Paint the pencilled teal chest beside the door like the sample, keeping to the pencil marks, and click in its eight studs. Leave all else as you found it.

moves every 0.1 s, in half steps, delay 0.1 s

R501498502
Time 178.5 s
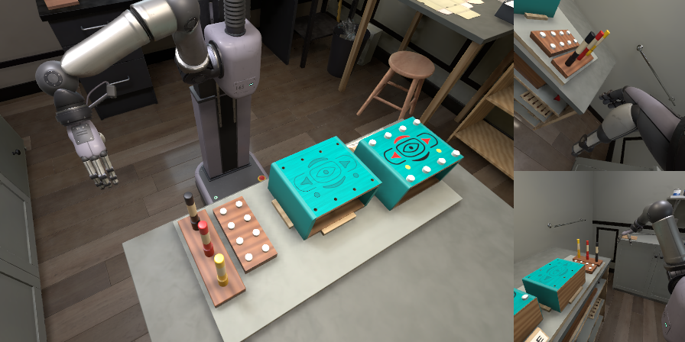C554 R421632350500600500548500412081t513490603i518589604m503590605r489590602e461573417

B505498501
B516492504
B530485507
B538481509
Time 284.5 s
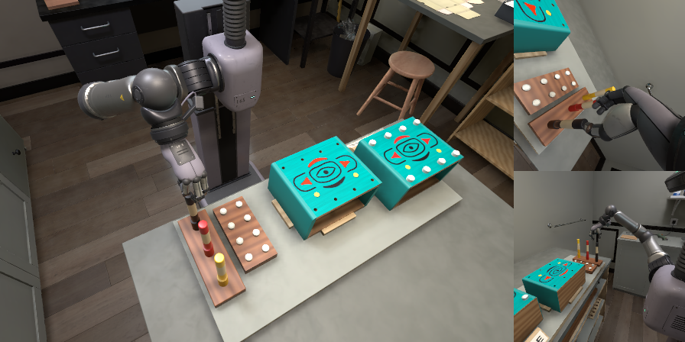C554 R474621329487599495563505422026t513521604i520560605m505559605r492534555e413613385

R633500496503518486500t499497501i500499501m500500501r500500501
R635506495503518486500t500503500i500498500m500498500r500501500e581468464
R621526494502516487500t500497501i500499500m500501501r500500501
R602552494503512489500
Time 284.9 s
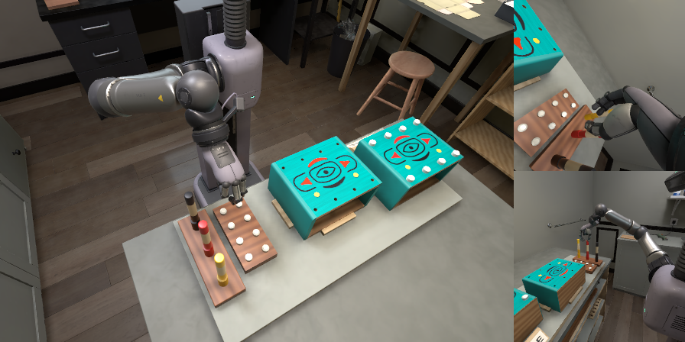C554 R496620328494600498555502416021t513524604i520557606m505557605r492534555e425606379

R564584494502508492500i500501500
R532610495
R506626494t500499500
R492630495e473554493
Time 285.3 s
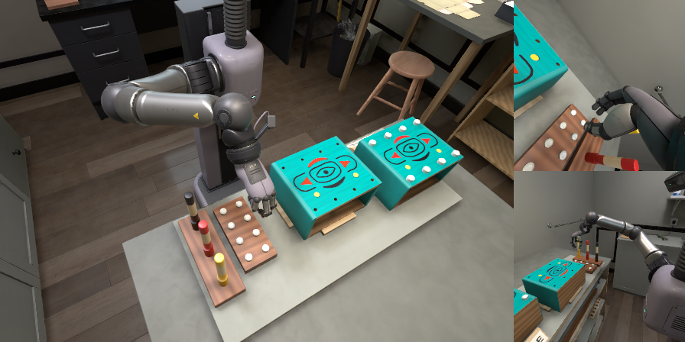C554 R509629326499600500550501414023t513522605i520557605m505558606r492534556e431607376

R491612496e476546496
R492586498
R496550500
R498526501
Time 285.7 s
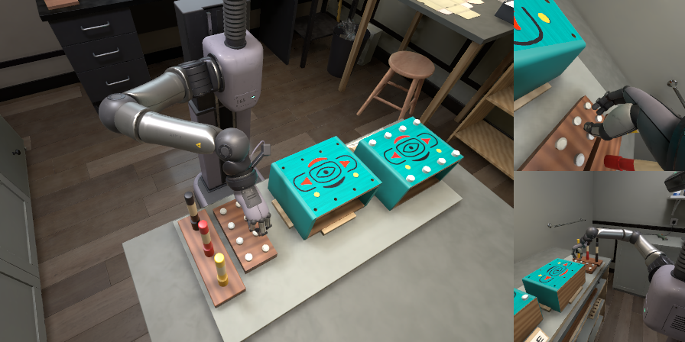C554 R508650325499600500550500413024t513521605i520558605m505558606r492534556e427614375

hold
hold
hold
hold
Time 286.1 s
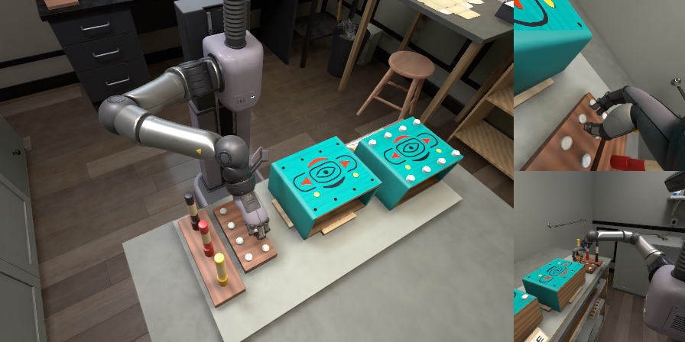C554 R508654325500600500550500413024t513521605i520558605m505558606r492534556e426616375

R501508502
R504520502
R505532501
R504536500
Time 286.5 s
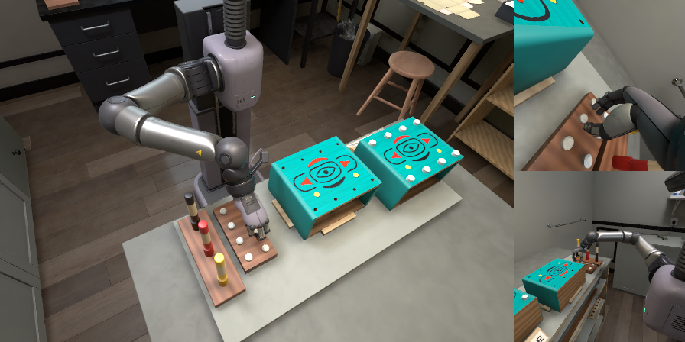C554 R508656325499600500550500413024t513521605i520558605m505558606r492534556e426616375

R504534500
R503528501t500505500i500496500m500495500
R501520502t500506500i500495500m500494500
R501512502i500495500m500494500
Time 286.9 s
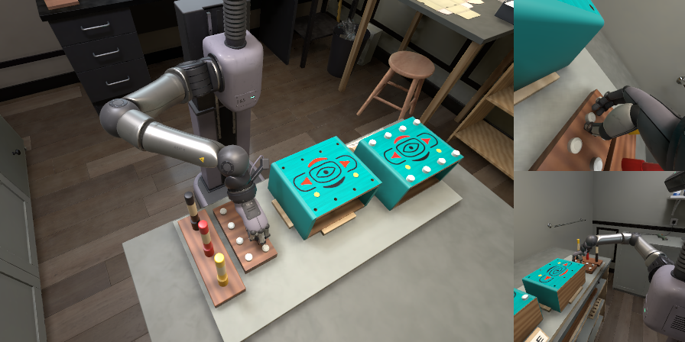C554 R508661325499600500550500414020t513524605i520556605m505555606r492534556e427617374

Rt500505500i500495500m500494500
Rt500505500i500495500m500494500
R501506502t500501500i500495500m500499500
R501504502t500506498i500498499m500498498
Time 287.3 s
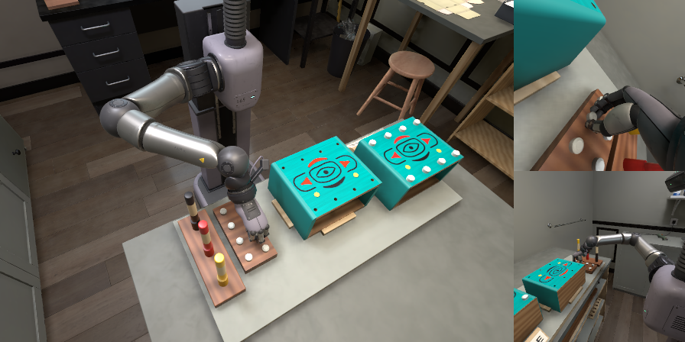C554 R508662325500600500550500414012t513526605i520551606m505550606r492534556e427618374

R499494503t501509497i499498499m500496498r500500497
R501478502m500496498
R504454502t501509497i499496498m500495498
R507432503r500500498
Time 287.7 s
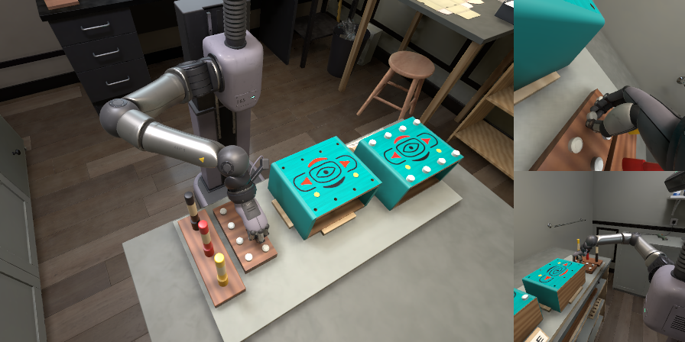C554 R508660325499600500550501413011t513527605i520551606m505550606r492534553e427617374

R511406507e513474502
R517386508i500496499r500500498e522466501
R526374512e532460499
R539378518r500500498
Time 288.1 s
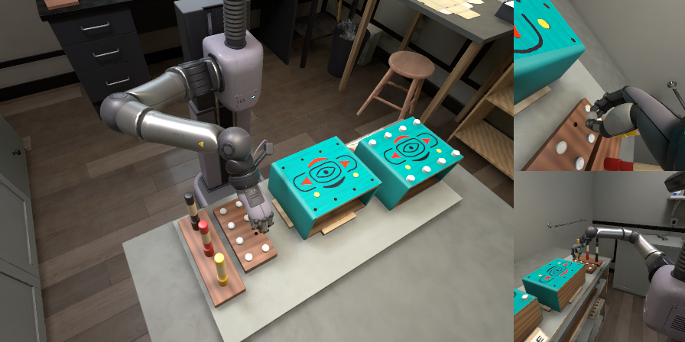C554 R510645325500600500550500413011t513527604i520551605m505550605r492534551e429613374

R563402527t500507498r500501498
R588430537t500506499i499497499m500496499
R612462544r500501500
R624482549e599468493
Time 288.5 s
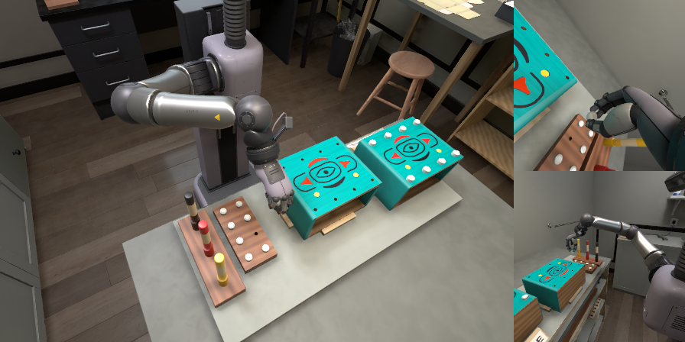C554 R520630329499600500550501413011t513527605i520551605m505550606r492535549e438605374

R630496552t501507498e606476496
R630502552e610482500
R631502553e616484509
R631502553e618488517
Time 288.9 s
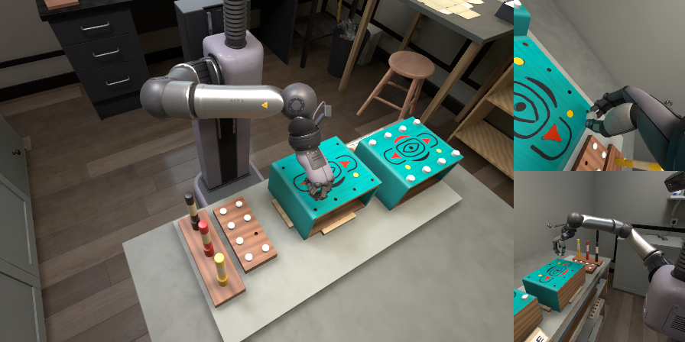C554 R541629337499600500550501413011t513527605i520551605m505550606r492535549e455600373

R632502555e623492525
R631500553e626498533
R628502553e626504540
R622502550e621510548
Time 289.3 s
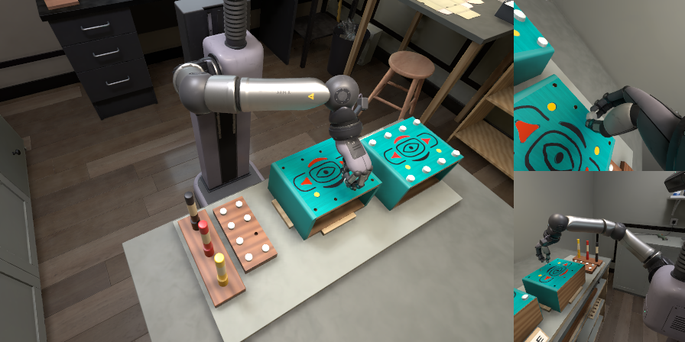C554 R563630345499600500550501413011t513527605i520551605m505550606r492535549e475598377

R601508542
R573512531t500508498m500496498
R540518520t500507498
R518520510
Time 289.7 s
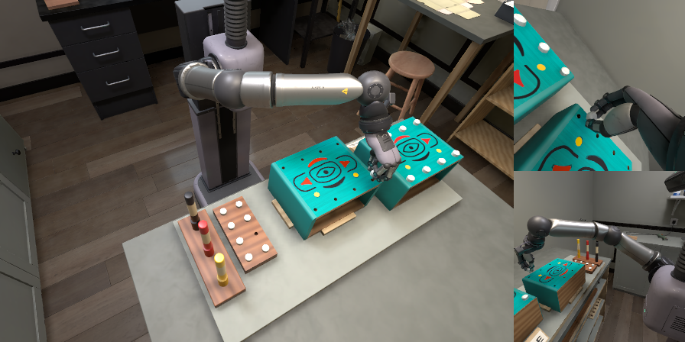C554 R579631351499600501550501413011t513527605i520551605m505550606r492535549e492600384

R505516504
hold
hold
hold
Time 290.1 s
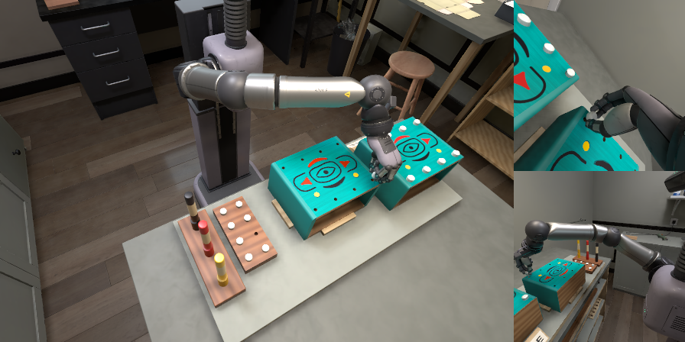C554 R580634352499600500550501413011t513527605i520551605m505550606r492535549e494601384

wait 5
R498500501
hold
hold
hold
R498504501
R498508501
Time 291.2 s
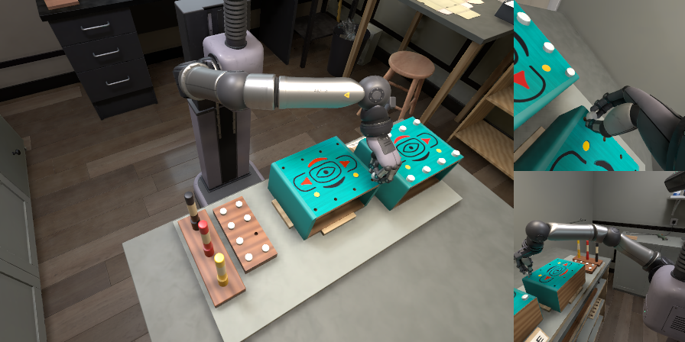C554 R580634352499600500550500413011t513527605i520551605m505550606r492535549e494601384

R498510501
R498510501
R499512503
R499512503
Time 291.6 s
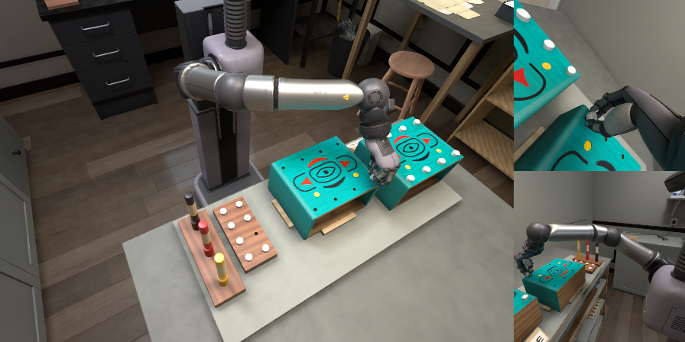C554 R580636351499600500550500413011t513527605i520551605m505550606r492535549e493602383

R499510503
hold
hold
hold
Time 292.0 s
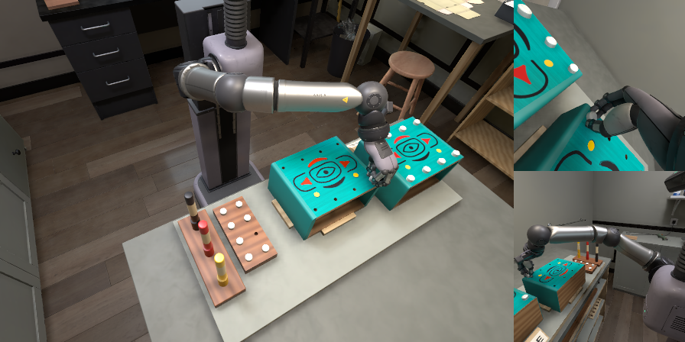C554 R580637352499600500550501413011t513527605i520551605m505550605r492535549e493602383

Rt500505499i500498500m500498499
Rt500502500i500499500m500499500
Rt500499500i500501500m500501500
Rt500498500i500502500m500502500
Rt500497500i500503500m500503500
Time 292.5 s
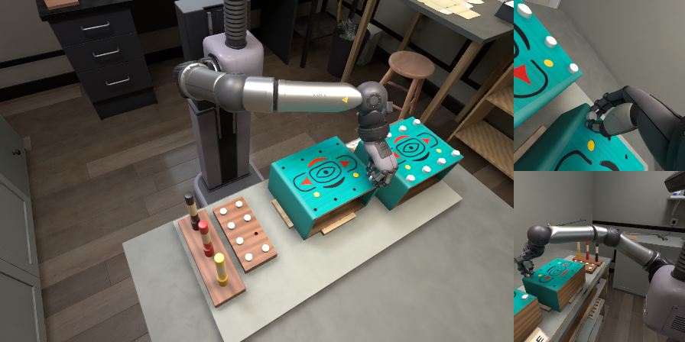C554 R580637351499600500550500413013t513526605i520552605m505551606r492535549e493602383

hold
Ri500501500m500503500r500500501
Rr500499503
R499496503t500501500r500499504
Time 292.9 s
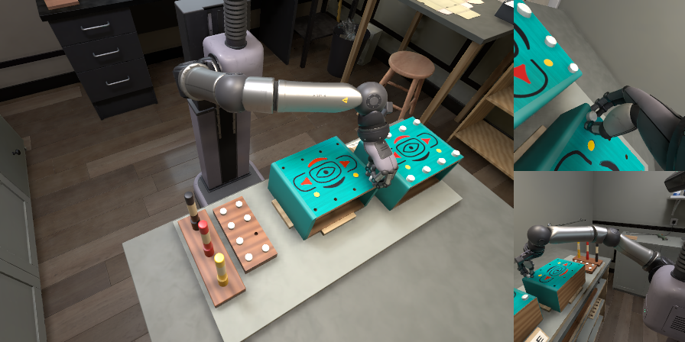C554 R580638351499600500550501413018t513523605i520554606m505554606r492535550e493602383

R499480503r500499504
R497466502t500498500i500503500m500503500
R483460499r500500502
R461466493e463486485
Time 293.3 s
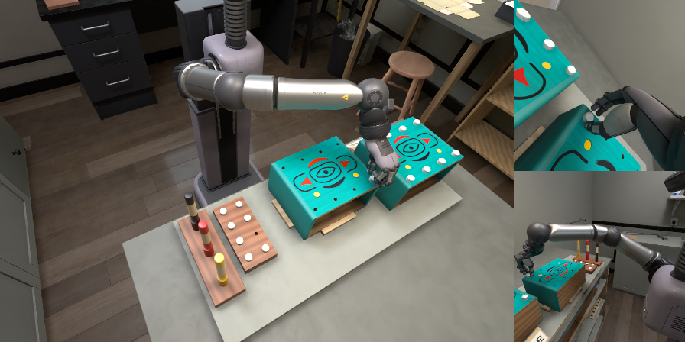C554 R579635351499600500550501413021t513523605i520556606m505556606r492534554e493601384

R425476485e425484466
R392484477e392486454
R370490472e369488454
R360492471e361494461
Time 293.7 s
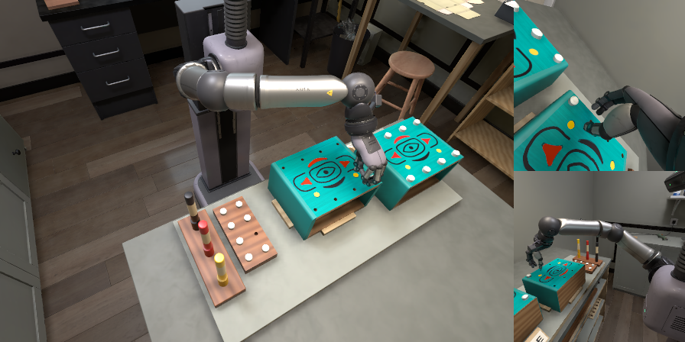C554 R567631349500600500550500413024t513521605i520557606m505558606r492534555e483599380

R357492470e361500472
R356492471e362508481
R356492471e365514491
R356492471e369520500
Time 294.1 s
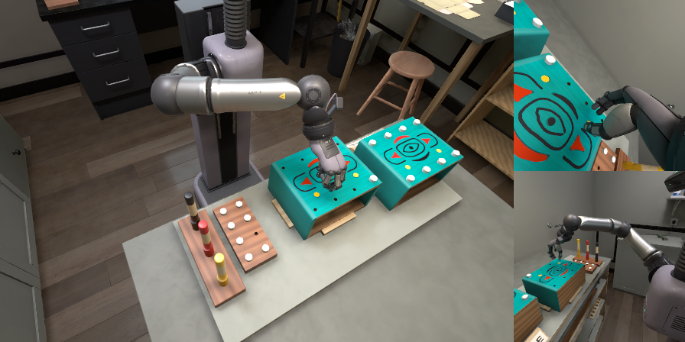C554 R544630343500600500550500413024t513521605i520557606m505558606r492534555e460598374

R357492470e373526507
R360496471e380532515
R368506473e389538518
R379524475e398548520
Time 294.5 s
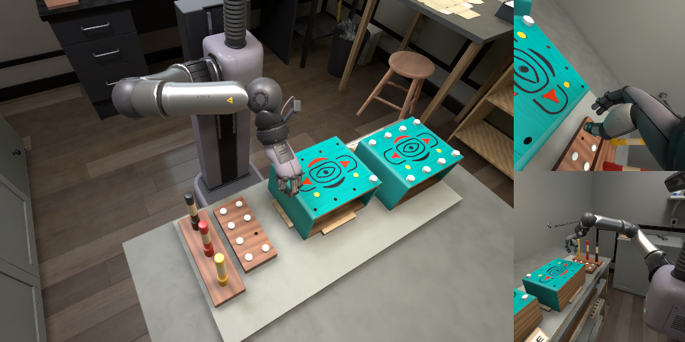C554 R523629339500600500550500413024t513521605i520557606m505558606r492534555e439602375

R404556481
R431586486
R458604493
R475606497
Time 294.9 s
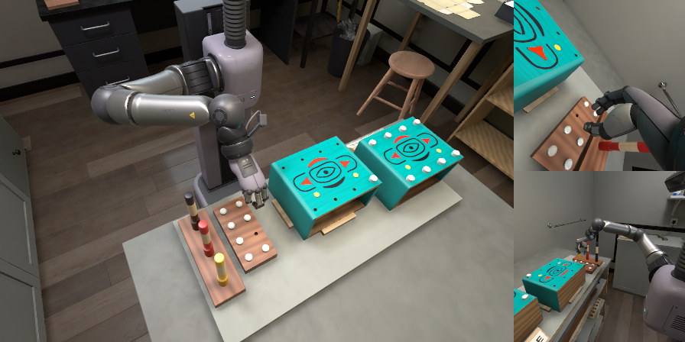C554 R504639335500600500550500413024t513521605i520557606m505558606r492534555e424610378

R487586498
R494562501
R498534501
R501518502
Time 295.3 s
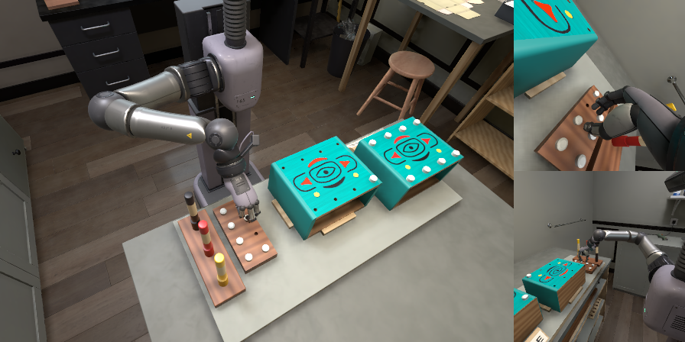C554 R502651334500600500550500413024t513521605i520557606m505558606r492534555e419616379

hold
hold
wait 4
R504498502
hold
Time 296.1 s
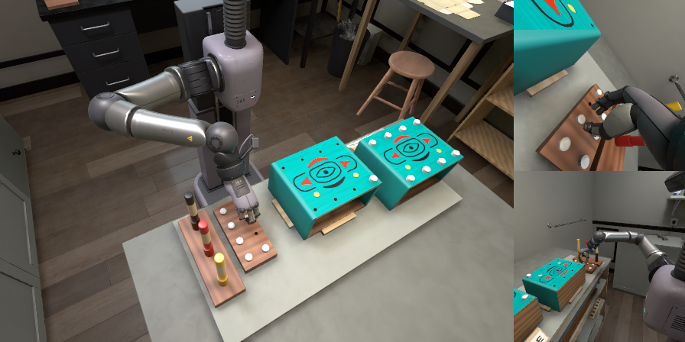C554 R502654334499600500550500413024t513521605i520557606m505558606r492534555e419617379

hold
hold
hold
R502510503
R502522503
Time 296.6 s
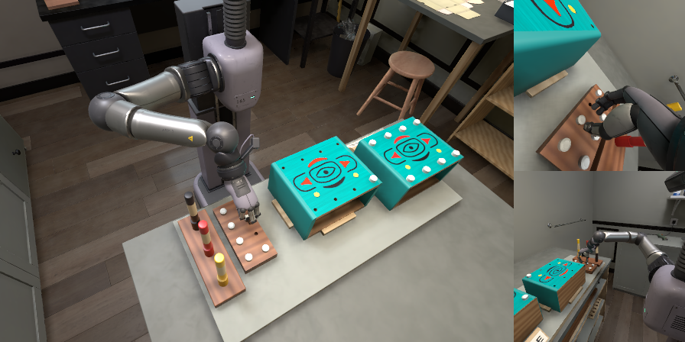C554 R502654334499600500550500413024t513521605i520557606m505558606r492534555e419617379

R502534503
R504538502
R504534502
R502528503t500507500i500495500m500495500
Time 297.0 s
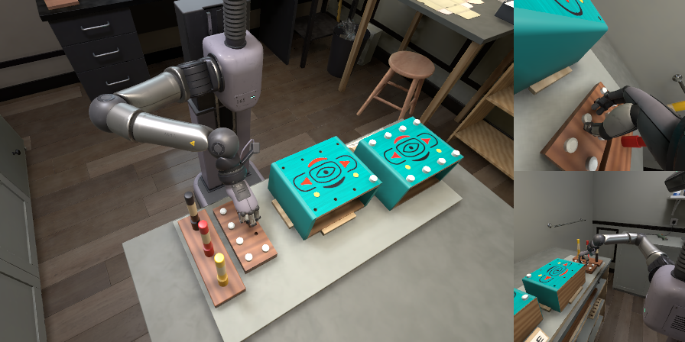C554 R502659335499600500550501413024t513521605i520557606m505558606r492534555e419618379

R501518502i500494500m500494500
R501512502t500507500i500494500m500494500
R501506502t500507500i500494500m500494500
Rt500502499i500494499m500499499
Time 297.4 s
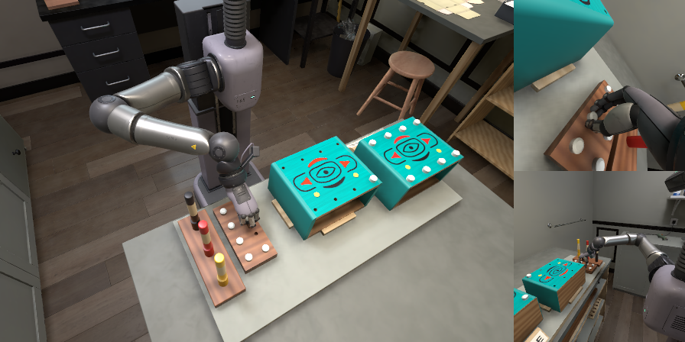C554 R503662335500600500550500413013t513527605i520552606m506553606r492534555e419619378

Rt500505498i499498499m500497498
Rt501509497i499497499m500496498r500500499
R500492500t501511497i499497499r500500497
R500476500
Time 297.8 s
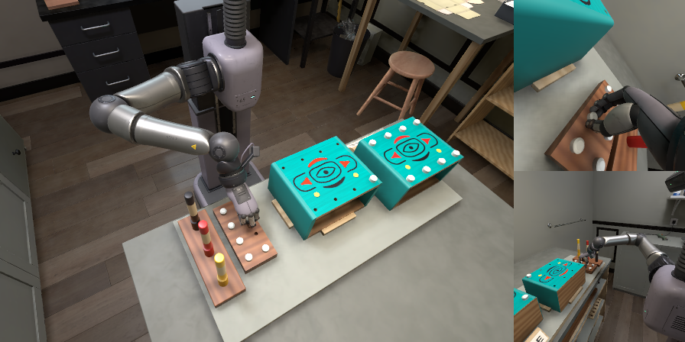C554 R503662335500600500550500413011t512527605i520550606m506552605r492534555e419619378

R504454502m499495498e504492500
R506432506r500500498e504488500
R511408510
R515386512
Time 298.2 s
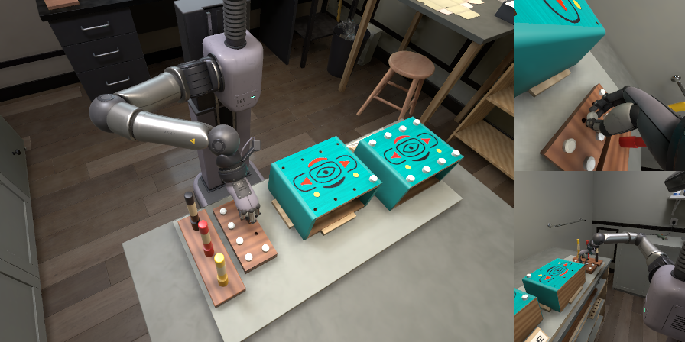C554 R503655335499600500550501413011t513528605i521551606m505552606r492534552e419618378

R523376519i499496498r500500498
R535378526
R554402542
R573430558r500501499e560450491
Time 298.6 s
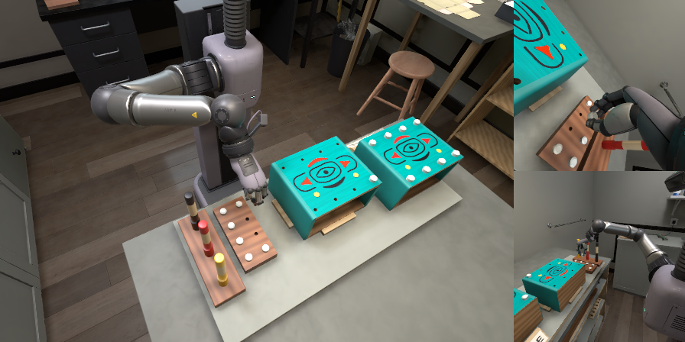C554 R507636338500600500550500413011t513528605i520551605m505552605r492534550e423610378

R593460575e571454489
R604482582e582458488
R609496586e588458491
R612502587e596458495
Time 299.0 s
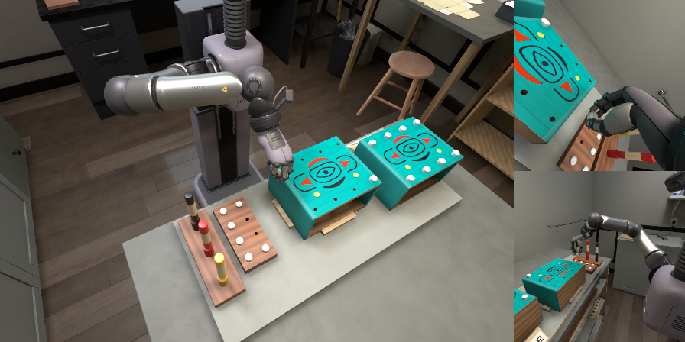C554 R521629349499600500550500413011t513528605i520551605m505552605r492535549e434602377

R613502588e602460501
R613502588e607462507
R611502589e610466515
R611502589e613472520
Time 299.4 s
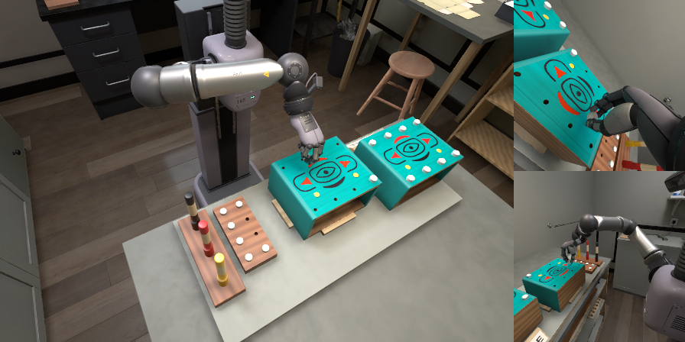C554 R540629363499600500550501413011t513528605i520551605m505552605r492535549e451595376

R608502589e613476527
R602502583e609482532
R584508568e588488528
R561514550e565496521
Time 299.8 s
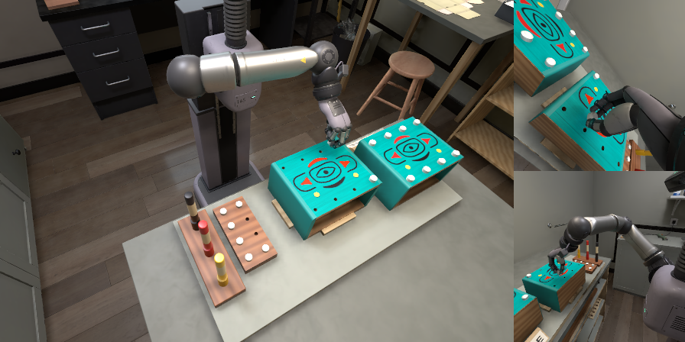C554 R557630376499600500550501413011t513528605i520551605m505552605r492535549e469591380

R534520529e537502510
R516522514e518506503
R505518504e506506499
Re503504498
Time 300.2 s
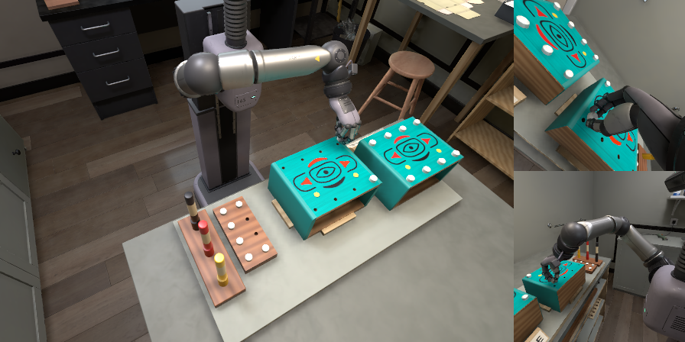C554 R563633381499600500550501413011t513528605i520551605m505552605r492535549e477591383

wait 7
R499500503
hold
hold
hold
R498504501
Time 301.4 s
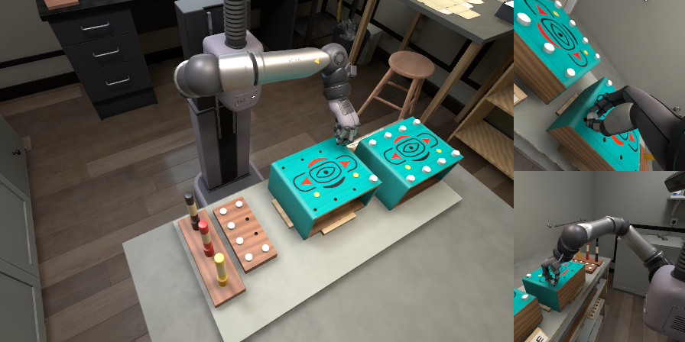C554 R563634381499600500550501413011t513528605i520551605m505552605r492535549e477591382

R498510504
R498514504
R499512503
R501512502
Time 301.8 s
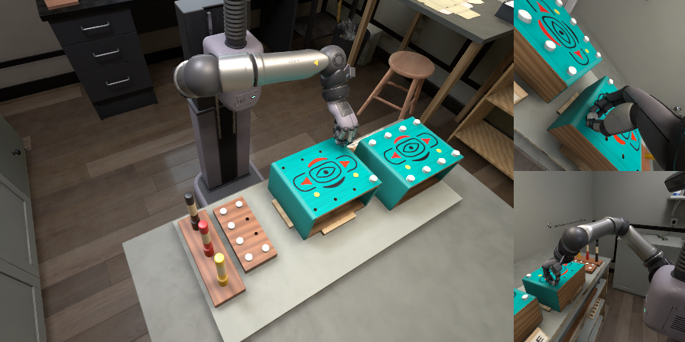C554 R563636381499600500550501413011t513528605i520551605m505552605r492535549e477592382

R501512502
R501510502
hold
R498502501
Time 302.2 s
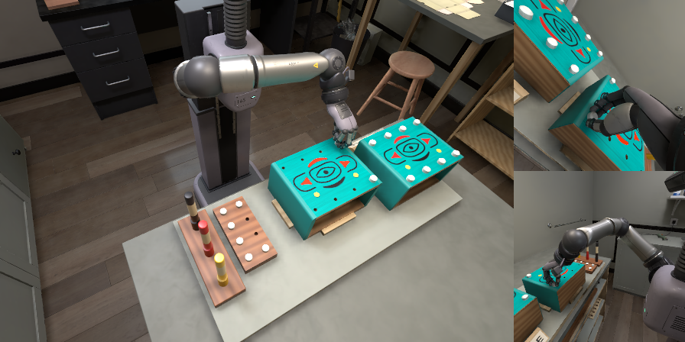C554 R563637381499600500550500414010t513528605i520551605m505551605r492535549e477592382

hold
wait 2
Rt500504499i499498500m500498500
Rt499500500i500499500m500499500
Rt500498500i500501500m500501500
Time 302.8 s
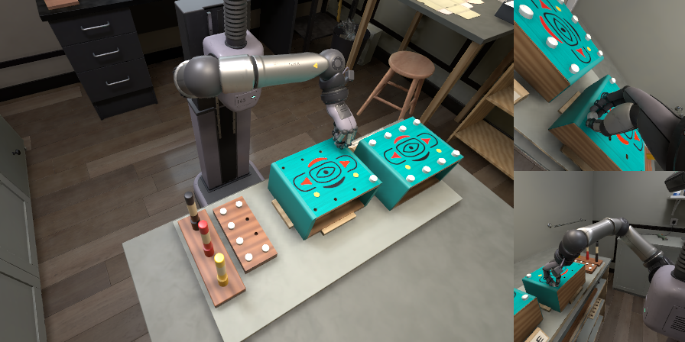C554 R563638382499600500550500414011t513528605i520551605m505552606r492535549e477592382

Rt500497500i500503500m500503500
Rt500497500i500504500m500504500
hold
Rt500498500i500500499m500500499r500500501
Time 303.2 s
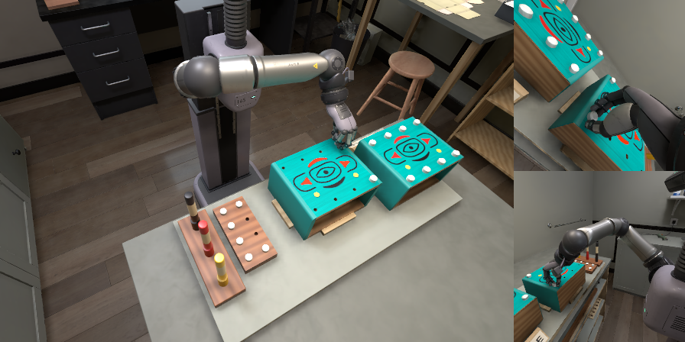C554 R563638381499600500550501413015t513526605i520553605m505554606r492535549e477592382

Rt500498500i500499500m500499500
R501490502
R501476502
R497464495t500497500i500503500m500503500r500499502
R489464486t500498500r500499504
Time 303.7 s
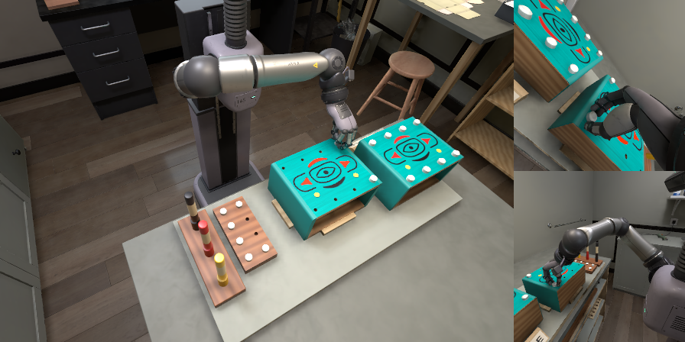C554 R563637381499600500550501413019t512523605i520554605m505555606r492535550e477592382

R473472463r500499504e467502488
R451482436r500500503e446510477
R435490413r500500502e429520468
R426492398i499500500e417524468
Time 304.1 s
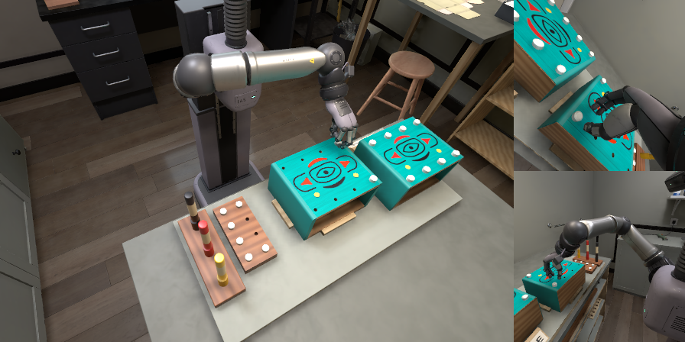C554 R559632376499600500550500413024t512521605i521557605m505557606r492534554e473591381

R420494392e417528471
R419492390e418528477
R419494390e423528481
R419494390e431528486
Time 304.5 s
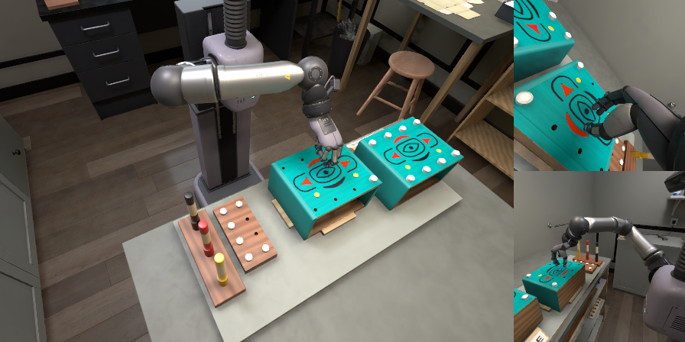C554 R546631359500600500550501414024t512521605i520557605m505558606r492534555e459595376

R421494389e436530487
R421494389e444528492
R421492389e449528494
R419494390e457526496
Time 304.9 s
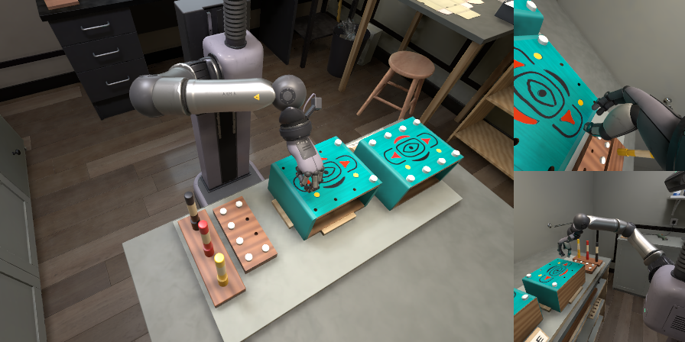C554 R535630343500600501550501414024t512521605i520557605m505558606r492534555e448600374

R423504397e464528494
R430520405e468532494
R443548422
R458580443
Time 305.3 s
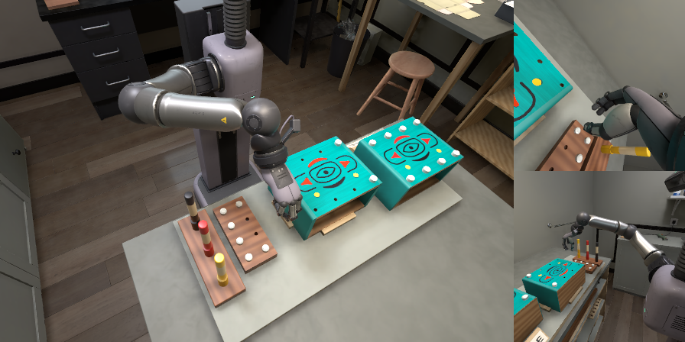C554 R522630325500600501550501414024t512521605i520557605m505558606r492534555e441605373

R474598465
R483602480
R490586492
R495564496
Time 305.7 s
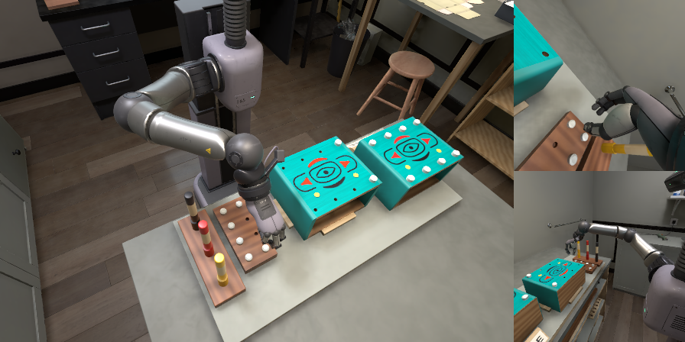C554 R514644315499600500550501414024t512521605i520557605m505558606r492534555e437611372

R498542501
R501522502
hold
hold
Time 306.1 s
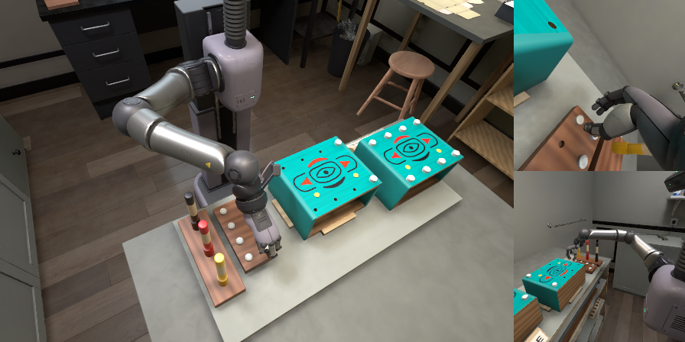C554 R514653314499600500550500413024t512521605i520557605m505558606r492534555e436614371

hold
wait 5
R502508503
R503522505e498514497
R503534505
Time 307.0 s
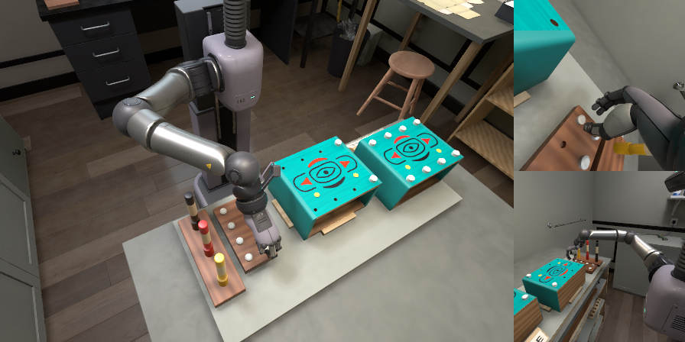C554 R514654314499600500550500413024t512521605i520557605m505558606r492534555e436614371

R502536503
R502534503
R502526503t500506500i500496500m500495500
R502520503t500507500i500495500m500494500
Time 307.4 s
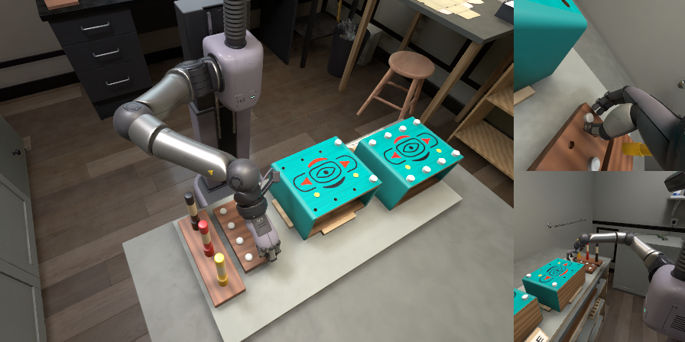C554 R514660315500600500550500413024t512521605i520557605m505558606r492534555e436616371

Rt500507500i500495500m500494500
R501506502t500506500i500495500m500494500
Rt500503500i500495500m500494500
Rt501505499i500498500m500498499
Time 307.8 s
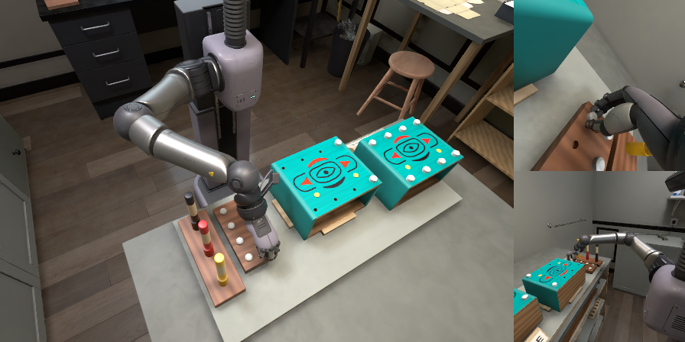C554 R514662315500600500550500413012t512527606i520552606m505551606r492534555e436617371

R501504502t501509497i500497499m500497498r500500499
R501492502t501511496r500500497
R501474502t501512497i499495498m500495498
R505448501m500494498
R508422505r500500498
